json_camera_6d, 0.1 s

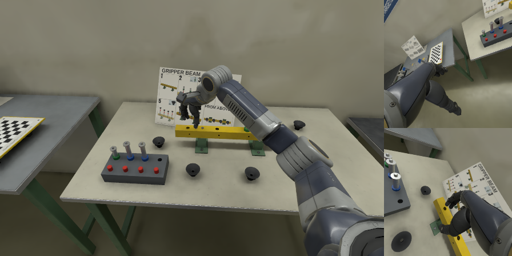R -6 -28 713, 0 78 63, -55 -52 65, 52, tips 15 13 124, 23 80 125, 7 80 126, -10 40 66, -21 39 59. L -519 173 223, 0 78 63, 29 60 -74, 96, tips 15 12 123, 21 -106 124, 4 -106 125, -13 -107 122, -28 -104 102. Base. Head -17 39. Camera 626, 0 -78 -63
{"right": {"position": [-0.006, -0.028, 0.713], "rotation": [-0.833, 0.349, -0.429, -0.553, -0.522, 0.649], "gripper": 0.052, "thumb": [0.015, 0.013, 0.124], "index": [0.023, 0.080, 0.125], "middle": [0.007, 0.080, 0.126], "ring": [-0.010, 0.040, 0.066], "little": [-0.021, 0.039, 0.059]}, "left": {"position": [-0.519, 0.173, 0.223], "rotation": [0.957, -0.184, 0.225, 0.291, 0.602, -0.743], "gripper": 0.096, "thumb": [0.015, 0.012, 0.123], "index": [0.021, -0.106, 0.124], "middle": [0.004, -0.106, 0.125], "ring": [-0.013, -0.107, 0.122], "little": [-0.028, -0.104, 0.102]}, "base": [0.000, 0.000, 0.000], "head": [-0.295, 0.682]}

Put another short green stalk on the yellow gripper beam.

{"right": {"position": [-0.056, -0.022, 0.707], "rotation": [-0.823, 0.355, -0.442, -0.567, -0.518, 0.640], "gripper": 0.052, "thumb": [0.015, 0.013, 0.124], "index": [0.023, 0.080, 0.125], "middle": [0.007, 0.080, 0.126], "ring": [-0.010, 0.041, 0.066], "little": [-0.021, 0.039, 0.059]}, "left": {"position": [-0.519, 0.173, 0.223], "rotation": [0.957, -0.184, 0.225, 0.291, 0.603, -0.743], "gripper": 0.096, "thumb": [0.015, 0.012, 0.123], "index": [0.021, -0.106, 0.124], "middle": [0.004, -0.106, 0.125], "ring": [-0.013, -0.107, 0.122], "little": [-0.028, -0.104, 0.102]}, "base": [0.000, 0.000, 0.000], "head": [-0.293, 0.682]}
